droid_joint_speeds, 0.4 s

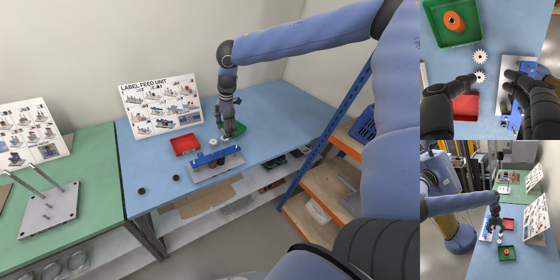R joints 115 45 -122 111 -70 10 -35, 719 -296 125, 1 0 -100, -99 -13 -1, 56, tips 0 -39 177, 15 38 178, -15 39 179. Torso joints 704. Base. Camera 135 -33 674, 68 -22 -70, -32 -95 0

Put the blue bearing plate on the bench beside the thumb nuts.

[0.03, -0.03, 0.14, 0.44, -0.04, -0.05, 0.48, 0.63, 0.000, 0.000, 0.000, 0.000, 0.000, 0.000, 0.000, 0.000, 0.000, 0.001, 0.000, 0.000, 0.000]
